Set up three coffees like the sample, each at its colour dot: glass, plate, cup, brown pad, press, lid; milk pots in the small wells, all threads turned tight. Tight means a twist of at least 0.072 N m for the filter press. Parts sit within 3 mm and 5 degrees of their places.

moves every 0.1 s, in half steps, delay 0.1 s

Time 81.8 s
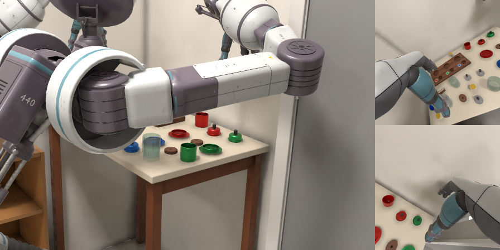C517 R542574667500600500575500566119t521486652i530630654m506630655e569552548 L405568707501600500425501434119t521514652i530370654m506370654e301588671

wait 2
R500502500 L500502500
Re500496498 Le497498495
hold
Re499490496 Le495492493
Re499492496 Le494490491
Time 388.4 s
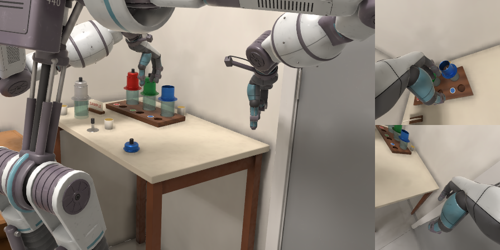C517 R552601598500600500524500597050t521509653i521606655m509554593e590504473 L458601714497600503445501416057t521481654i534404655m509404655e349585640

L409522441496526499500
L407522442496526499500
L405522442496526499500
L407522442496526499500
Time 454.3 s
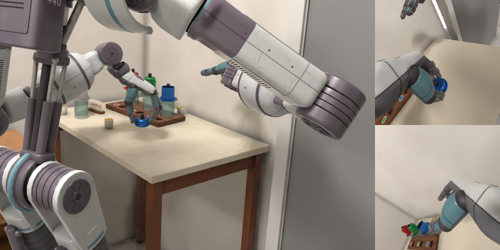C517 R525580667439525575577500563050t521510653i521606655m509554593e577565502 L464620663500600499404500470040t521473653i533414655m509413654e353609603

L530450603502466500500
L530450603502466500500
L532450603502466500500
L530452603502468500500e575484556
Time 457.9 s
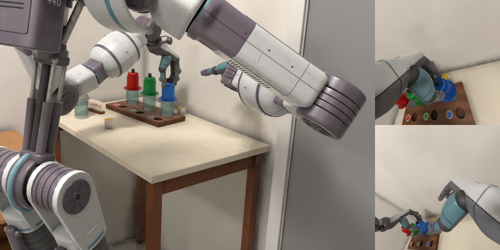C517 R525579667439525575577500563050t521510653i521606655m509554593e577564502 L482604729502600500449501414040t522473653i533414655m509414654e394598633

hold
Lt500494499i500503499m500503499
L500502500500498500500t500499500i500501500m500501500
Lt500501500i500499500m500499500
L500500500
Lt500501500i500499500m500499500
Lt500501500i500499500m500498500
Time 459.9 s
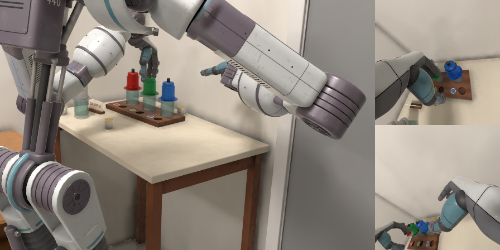C517 R525579667439525575577500563050t521510653i521606655m509554593e577564502 L460597714502600501474501403060t522482653i534402655m509402654e383605622

L415564444498468502500
L415564444498468502500
L415562444499470504500
L418564447499470504500
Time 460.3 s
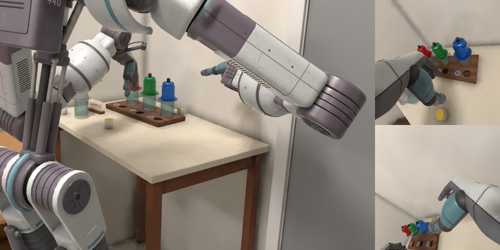C517 R525579667439525575577500563050t521510653i521606655m509554593e577564502 L443609703502600500495500400060t522482653i534402655m509402654e372613604

L427562452500472502500
L449554468500480502500
L475542483500488502500
L491526494
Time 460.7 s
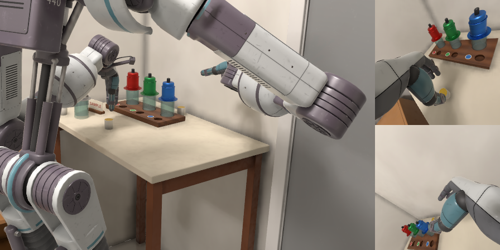C517 R525579666439525575577500563050t521510653i521606655m509554593e577564502 L429621694501600501513501401060t522482653i534402655m509402654e365617587

hold
hold
hold
L498512500t499497500i500502500m500502500e492498501
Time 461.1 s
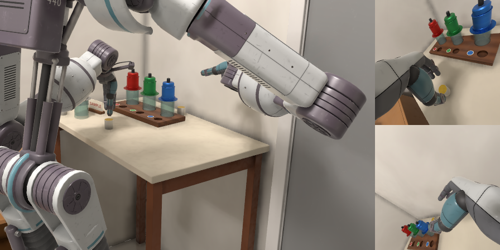C517 R525580667439525575577500563050t521510653i521606655m509554593e577564502 L428624693500600500516500401060t522482653i534402655m509402654e364617585

L496526499t499493500i500505500m500505500
L496538499i500505500
L496538497t500495500i500506500m500505500
L498536498t500496500i500506500m500505500
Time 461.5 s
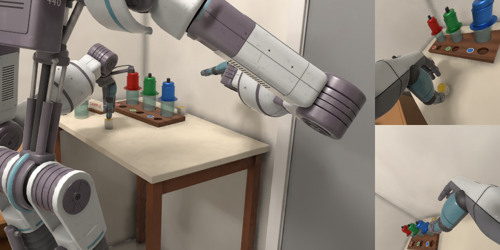C517 R525580667439525575577500563050t521510653i521606655m509554593e577565502 L427628693500600500516500401051t521477653i534406655m509406654e363617584

L498530498t500496500i500506500m500505500
L500524500i500506500m500505500
L500516500t500496500i500506500m500505500
Lt500496500i500506500m500505500
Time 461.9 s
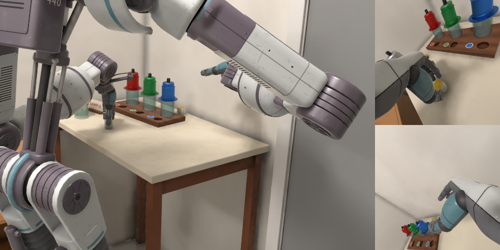C517 R525579667439525575577500563050t521510653i521606655m509554593e577565502 L427635692500600500516500401040t521473653i534413655m509412654e362618581

Lt500496500i500506500m500505500
Lt500495500i500506500m500505500
Lt500495500i500506500m500505500
Lt500500499i500501500m500505500
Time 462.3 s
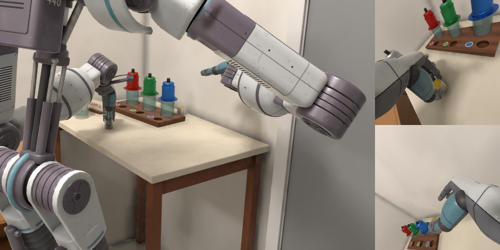C517 R525579667439525575577500563050t521510653i521606655m509554593e577565502 L427636692500600500516500401030t521469654i534420655m509418654e362618580

Lm500505500
Lt501495499i499504499m500501500
Lt501489499i499507499m500501499
Lt501487498i499506498
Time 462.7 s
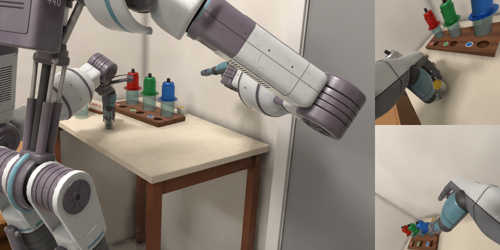C517 R525580667439525575577500563050t521510653i521606655m509554593e577565502 L427636692500600500516500401028t521470653i534421655m509422655e362618580

Li499506498m500503498
hold
Lt501490498i499507498
hold
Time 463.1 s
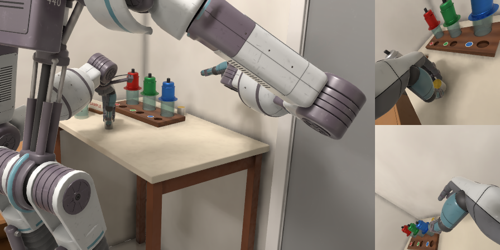C517 R525580667439525575577500563050t521510653i521606655m509554593e577565502 L427636692500600500516500401026t521467653i534421655m509421654e362618580

L499492504
L501480508500498500500t501489498
L503470527500488500500i499508498
L506468556498476500500m499504499
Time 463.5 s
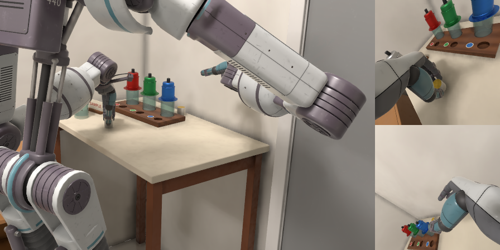C517 R525579667439525575577500563050t521510653i521606655m509554593e577565502 L427634693500600500516500401026t521467653i534422655m509421654e362618581

L509472583498466502500t502488497e576492577
L513478598500462502500t502487497m500505498e568482596
L514484602500460502500e550472605
L510486603502458500500e552468603
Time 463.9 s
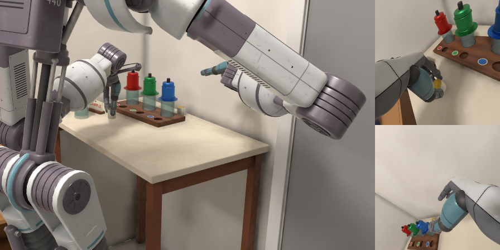C517 R525580667439525575578500563050t521510653i521606655m509554593e577565502 L429628710500600499539499408025t521467653i534422655m509421654e377615601

L510482603502458500500e568464594
L512484602502460500500e580460586
L514482602502460502500e582452586
L512484602502460502500e578444585
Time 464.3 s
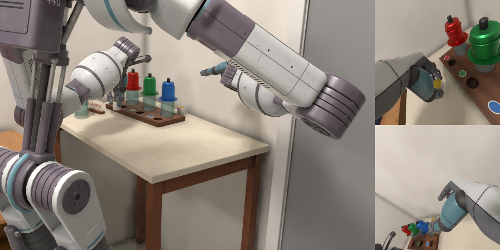C517 R525579667439525575577500563050t521510653i521606655m509554593e577565502 L430625728500600499561499421025t521467653i534422655m509421654e388609615

L510488601502460500500e576438585
L510488599502462500500e572432584
L508498579502470500500e557440567
L506512548502480500500e534462539
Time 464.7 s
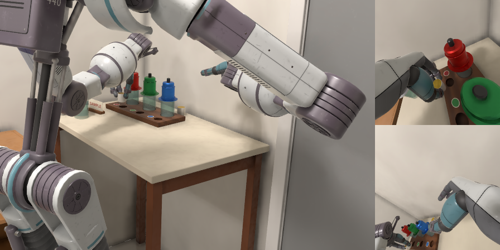C517 R525580667439525575578500563050t521510653i521606655m509554593e577565502 L433623749500600499581499441025t521467653i534422655m509421654e403596633

L503520519502490500500
hold
hold
L500498500
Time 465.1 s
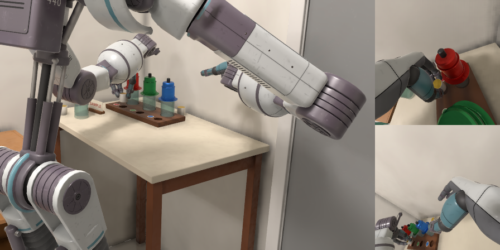C517 R525580667439525575577500563050t521510653i521606655m509554593e577565502 L433625755500600499586500449025t521467653i534422655m509421654e408591638

hold
hold
hold
L498508498502500500500t503487497i498509497
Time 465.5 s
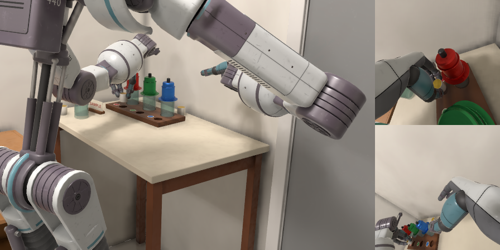C517 R525580667439525575577500563050t521510653i521606655m509554593e577564502 L433625755500600499586500449025t521467653i534422655m509421654e408591638

L497518493504500501500
L497526493504500501500
L499522496
L500516500502500500500
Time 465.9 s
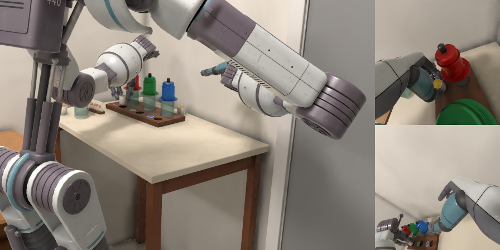C517 R525580667439525575577500563050t521510653i521606655m509554593e577565502 L433629754500600502586501449025t521467653i534422655m509421654e407593636

L500516500
L500514500
L500514500
L500514500
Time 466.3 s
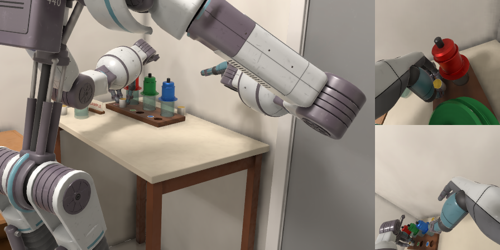C517 R525580667439525575577500563050t521510653i521606655m509554593e577564502 L433632754499600502586502449025t521467653i534422655m509421654e407594635

L498514500
hold
L500502500
hold
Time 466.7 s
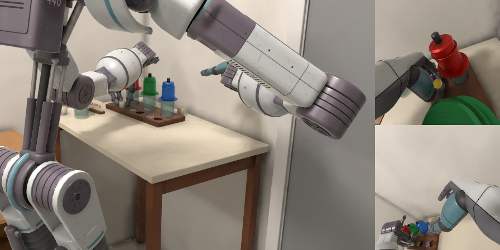C517 R525579667439525575577500563050t521510653i521606655m509554593e577564502 L433634754499600502586502449025t521467653i534422655m509421654e407594635

hold
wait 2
L500502500500498500500t502490498i499507498m500503499
Lt501497500i500502500m500501500
Lt500501500i500499500m500499500
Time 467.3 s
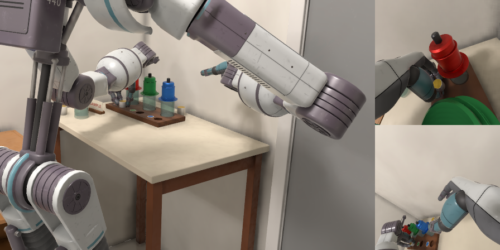C517 R525579667439525575577500563050t521510653i521606655m509554593e577565502 L433634754499600502586502449026t522467653i534422655m509421654e407594635

hold
L500500500t500501500i500499500m500499500
Lt500501500m500499500
L500498500t500503500i500497500m500497500
L500494500t500507500i499491499m500492500
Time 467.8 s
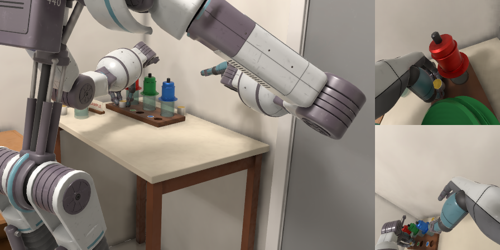C517 R525580667439525575577500563050t521510653i521606655m509554593e577565502 L433634754499600502586502450030t521469654i535419655m509419654e407594635

L496484499t500508500i499488499m500490500
L491470496t500510500i499488500m500489501
L465454490t500509500i500490500m500490500
L440442481t500505500
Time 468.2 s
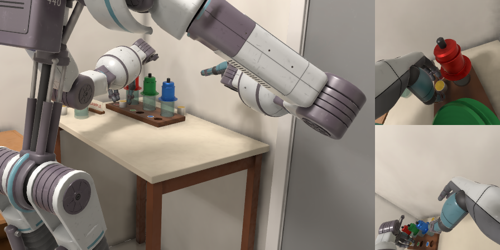C517 R525580667439525575577500563050t521510653i521606655m509554593e577564502 L430628753499600502586502449054t521480654i533405655m509406655e405595634

L419438473
L414440470500498500500
L414446472498492500500e446512494
L419450475498484500500
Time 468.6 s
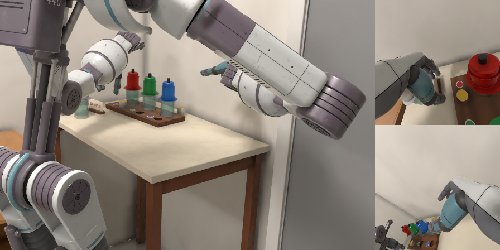C517 R525579666439525575577500563050t521510653i521606655m509554593e577564502 L416617748500600503587502450060t521482654i534402655m509403654e397598632

L429454479498472500500e489498506
L438462481498464500500e526494505
L444464482498462502500e533490508
L446464482498460502500e539486511
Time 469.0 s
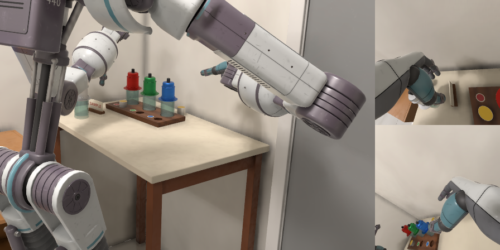C517 R525579667439525575577500563050t521510653i521606655m509554593e577565502 L402609744501600502595500468060t521482654i534402655m509402654e394599632

L442462483498460502500e561484509
L442464483498460500500e584478507
L444466482498460502500e586474507
L444470482497460504500e575468514
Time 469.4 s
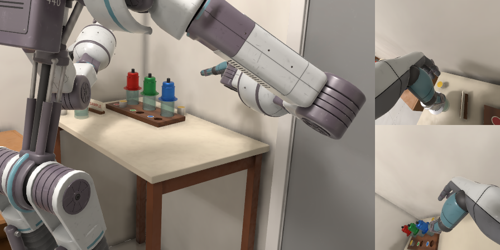C517 R525579667439525575577500563050t521510653i521606655m509554593e577565502 L390601740501600502600499495060t521482654i534402655m509402654e405596633

L441482479497460504500e560470515
L438494481498462502500e544472514
L446516484500462502500e530478514
L457538488500460502500e520482512
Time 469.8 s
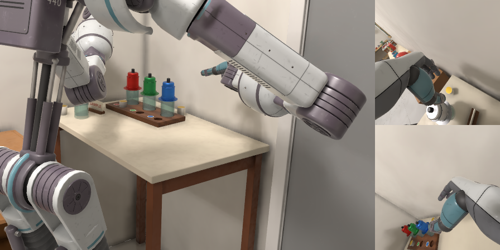C517 R525580667439525575577500563050t521510653i521606655m509554593e577565502 L378598735501600501598499521060t521482654i534402655m509402654e417590636

L473560491498460502500e516484511
L487570496498464502500e518482511
L494582499500476502500e532482502
L498590500500488502500e528494493
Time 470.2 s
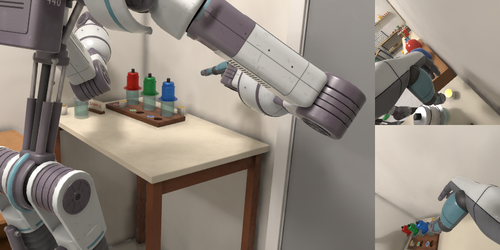C517 R525579667439525575577500563050t521510653i521606655m509554593e577564502 L373610734501600500589500546060t521482654i534402655m509402654e421587638

L502576498
L500550500
L500522502
L500510500
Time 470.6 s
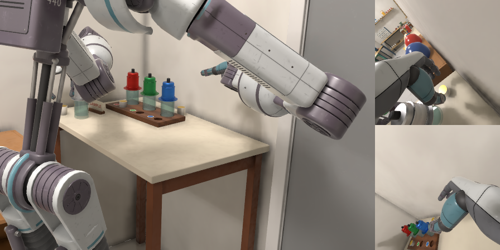C517 R525579667439525575577500563050t521510653i521606655m509554593e577565502 L373624734500600500587500549060t521482654i534402655m509402654e424586636

hold
hold
hold
L501512496t500494500i500503500m500503500
L503524494t500492500i500505500m500505500
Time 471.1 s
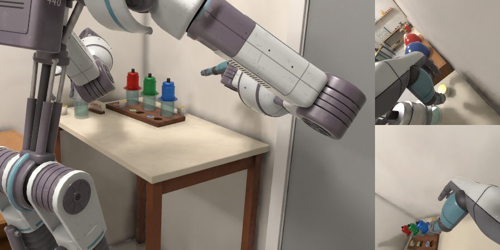C517 R525579667439525575577500563050t521510653i521606655m509554593e577564502 L373624734500600500587500548060t521482654i534402655m509402654e424587636

L503536492i500505500
L503536494t500495500i500505500m500504500
L501536496t500496500i500505500m500504500
L500532498t500496500i500505500m500504500
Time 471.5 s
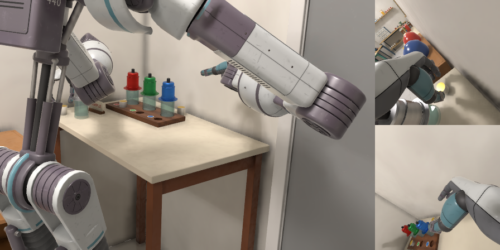C517 R525579667439525575577500563050t521510653i521606655m509554593e577565502 L374630732500600500587500548047t521474654i534407655m509407654e424588634

L500524500t500496499i500505500m500504500
L500514500t500495499i500505500m500504500
L500506500t500496500i500505500m500504500
Li500505500m500504500
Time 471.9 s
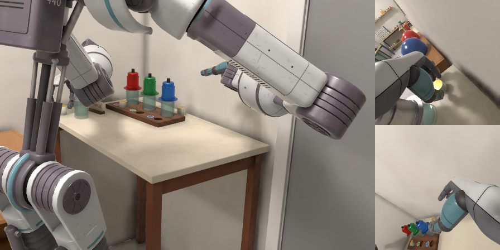C517 R525579667439525575577500563050t521510653i521606655m509554593e577564502 L374635732500600500587500548035t521469653i534415655m509413654e424589633

Lt500497500i500505500m500504500
Lt500496500i500505500m500504500
Lt500501500i500501500m500504500
Lt500501500i500499500m500504500
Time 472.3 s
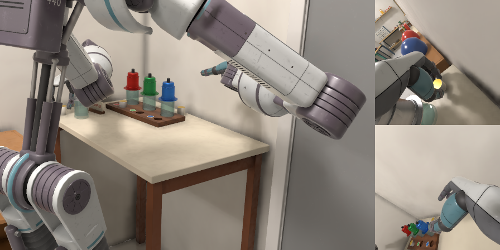C517 R525579667439525575577500563050t521510653i521606655m509554593e577564502 L374635732500600500587500548029t521467653i534419655m509417654e424589633

Lt500498499i500502499m499500500
Lt501492498i499504499m500501499
Lt501489498i499506499m500502499
hold
